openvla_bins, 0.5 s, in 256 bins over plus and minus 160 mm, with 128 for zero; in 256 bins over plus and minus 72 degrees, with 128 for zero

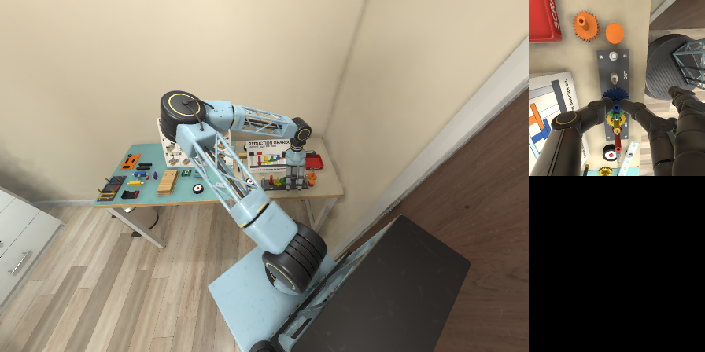R 155 -12 967, 1 68 73, -4 73 -68, 9, tips 0 -18 176, 30 94 176, 0 14 178, -30 104 173. Base. Camera 1635, 0 -64 -77

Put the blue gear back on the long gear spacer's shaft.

128 138 140 128 128 128 0 128 128 128 128 128 128 128 128 128 128 128 128 128 128 128
